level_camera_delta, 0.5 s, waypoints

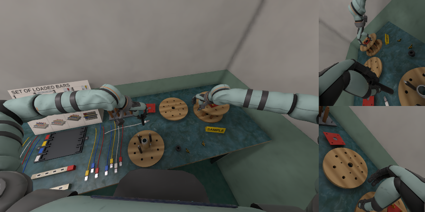R 225 491 418, 0 100 0, -29 0 96, 42, tips 13 12 105, 20 66 105, 6 67 106. L -86 431 297, -1 100 2, -85 0 -52, 5, tips 13 -30 105, 21 -47 106, 6 -48 106. Base. Head 3 49. Camera 663, 0 76 65, 100 0 0

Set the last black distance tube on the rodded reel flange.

R501500500500500500501t500499500i500500500m500500500 L541513406498530500495t501489496i499506498m500505498 B500500500
